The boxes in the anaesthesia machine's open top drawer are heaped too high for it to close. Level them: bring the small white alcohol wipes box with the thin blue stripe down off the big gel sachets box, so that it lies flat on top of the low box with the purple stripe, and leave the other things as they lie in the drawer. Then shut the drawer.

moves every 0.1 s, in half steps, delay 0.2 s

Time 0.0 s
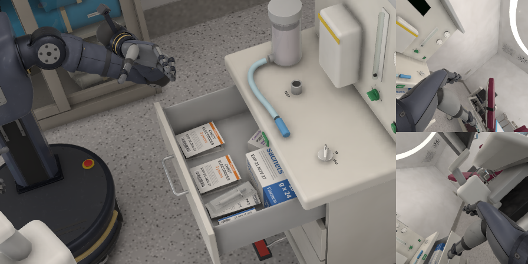C549 R338817502599508511512491401096t515488623i521606624m504606625r487607622l472604602e254887539 L437773528504501400401511496096t515512623i521394624m504394625r487393622l472396602e427848608

hold
Lt500501499i500498499
Lt500508497i500491496m500495498r500498499
Lt499515492i500484491m500490494r500492495l499495497
Lt501520487i500479485m500482487r500485490l499489492
Lt501517487i500484488m500482486r500483488l498483485
Lt500510491i500490490l499487488
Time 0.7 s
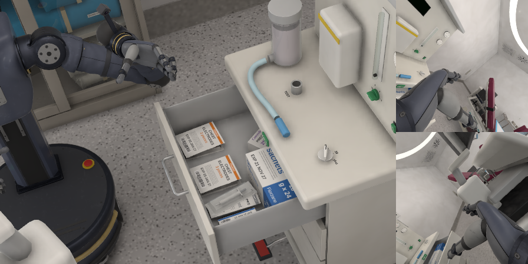C549 R338817502599508511512491401096t515488623i521606624m504606625r487607622l472604602e254887539 L437773528504501400401511496096t515520620i521388622m504389623r487390620l472395602e427848608

Li500495494m500493494r500492494
Lt499501498m500497498r500494495l499496495
Lt500500499i500499499l499497496
R500496500 L500496500
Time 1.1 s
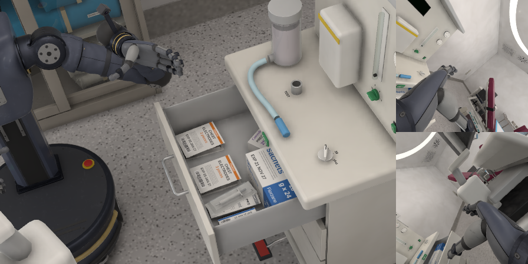C549 R338817502599508511512491401096t515488623i521606624m504606625r487607622l472604602e254887539 L437773528504501400401511496096t515536607i521371608m504371609r487373608l470378588e427848608

R500484500e500484500 L500484500e500484500
R500470500e498468502 L500470500e498470500
R498458500e500458500 L498456500e500458500
R498450500e507454493 L498448500e506448499
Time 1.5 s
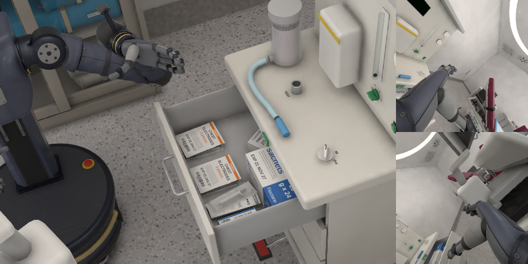C549 R338815502599508511512491401096t515488623i521606624m504606625r487607622l472604602e254886538 L437772528504501400401511496096t515536606i521370607m504369608r487369604l470377586e428846608

R500448500e508454490 L500450500e506448499
R500454500e504458497 L500456500e502456500
R500458500e502458500 L500458500e500458500
R500458500e500458500 L500458500e500460500
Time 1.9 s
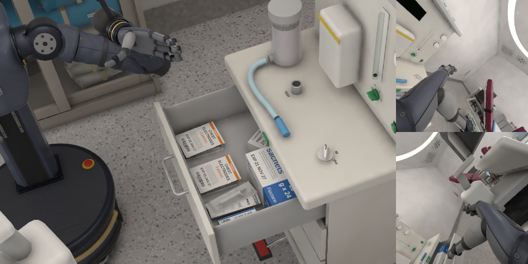C549 R338805502599508511512491401096t515488623i521606624m504606625r487607622l472604602e255876537 L437761528504501400401511496096t515536606i521370607m504369608r487369604l470377586e428836608

R500458500e500458500 L500458500e500460500
R500460500e498460502 L500460500e498460500
R500460500e496460503 L498460500e498462500
R498462500e495460503 L498462500e498462500
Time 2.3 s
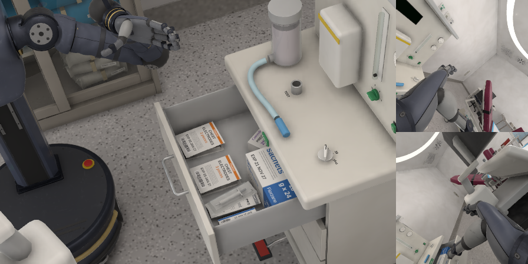C549 R338795502599508511512491401096t515488623i521606624m504606625r487607622l472604602e255867537 L437752528504501400401511496096t515536606i521370607m504369608r487369604l470377586e428827608

R498468500e492462510 L500468500e494470501
R500480500e492474512 L500480500e494482499
hold
hold
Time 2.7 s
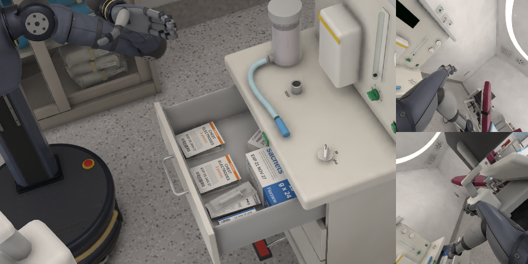C549 R338787502599508511512491401096t515488623i521606624m504606625r487607622l472604602e254859538 L437744528504501400401511496096t515536606i521370607m504369608r487369604l470377586e428819608

hold
hold
hold
L507520496507498503500
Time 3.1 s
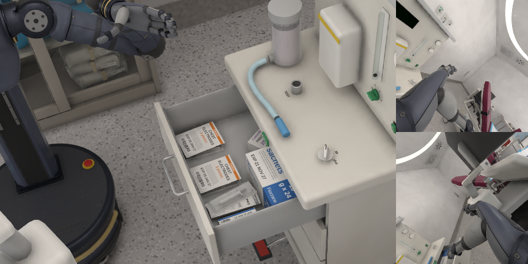C549 R338787502599508511512491401096t515488623i521606624m504606625r487607622l472604602e254857539 L437744528504501400401511496096t515536606i521370607m504369608r487369604l470377586e427818608

L518542490515496505500
L527566482524496507500
L532582479531494510500
L536590478533494512500e495504524
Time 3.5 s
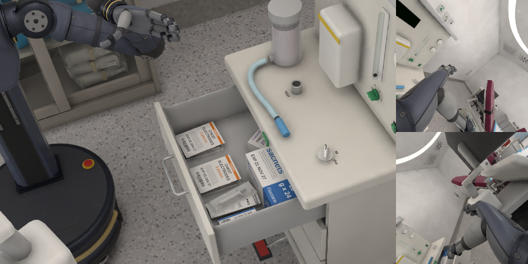C549 R338787502599508511512491401096t515488623i521606624m504606625r487607622l472604602e254857539 L439748527505506400401509495096t515536606i521370607m504369608r487369604l470377586e427819609

L539592480533494510500e497500525
L539594480533494510500e498500521
L539594480533494510500
L539592482532494508500
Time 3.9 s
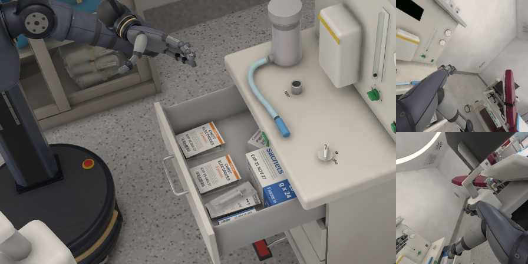C549 R338787502599508511512491401096t515488623i521606624m504606625r487607622l472604602e254857539 L447768523508530405400503493096t515536606i521370607m504369608r487369604l470377586e425821613

L538592484530494506500
L538594484528496506500e500496510
L539596482527496505500e502494508
L540596484526496505500e500496502
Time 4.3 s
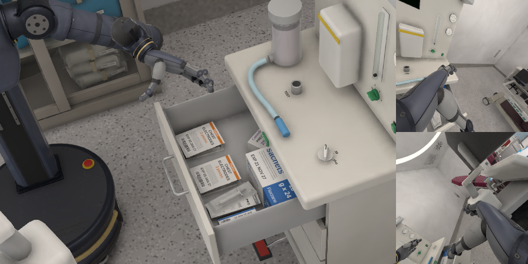C549 R338787502599508511512491401096t515488623i521606624m504606625r487607622l472604602e254857539 L456789519509551415401499489096t515536606i521370607m504369608r487369604l470377586e425821616

L538594484524496505500e501500496
L536596484523494503500e500502492
L535596483521494504500e499506486
L535598483519496504500e496510480
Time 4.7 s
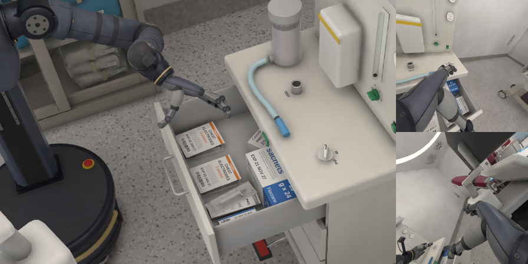C549 R338787502599508511512491401096t515488623i521606624m504606625r487607622l472604602e254857539 L464811516508567427401497486096t515536606i521370607m504369608r487369604l470377586e425821616

L535598483517496505500e495516475
L535598483517494505500e494518469
L533596483517494505500
L533592483515496503500
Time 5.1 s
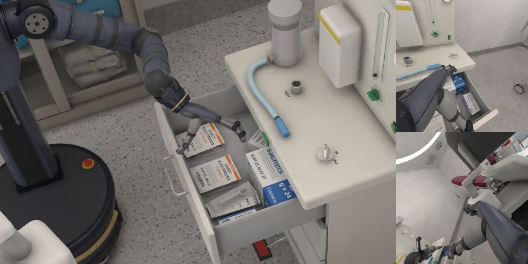C549 R338787502599508511512491401096t515488623i521606624m504606625r487607622l472604602e254857539 L472833513508578438402496482096t515536606i521370607m504369608r487369604l470377586e424823612

L529586484513496503500
L522568487509496502500
L514546491506498501500
L507522494
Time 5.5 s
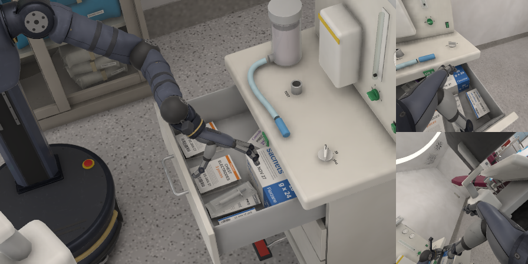C549 R338787502599508511512491401096t515488623i521606624m504606625r487607622l472604602e254857539 L479854510507585448403495478096t515536606i521370607m504369608r487369604l470377586e422827604

L502504498500498500500
hold
L500498500
hold
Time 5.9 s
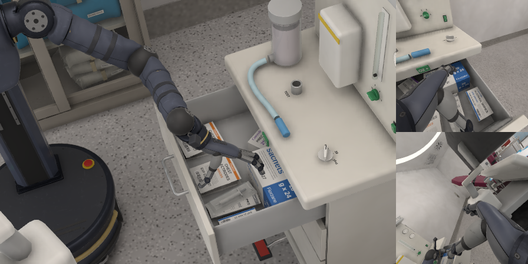C549 R338787502599508511512491401096t515488623i521606624m504606625r487607622l472604602e254857539 L481860508507586450403495477096t515536606i521370607m504369608r487369604l470377586e421829600

hold
Lt500496504i500505504m500504504r500504504l502505505
Lt500489509i500513510m500512510r500512510l502505506
Lt500488509m500512509r500512510l501505505
Lt500493506i500501500m500501500r500506504l500501501
Lt500493504i500503501m500501499r500503502l500502502
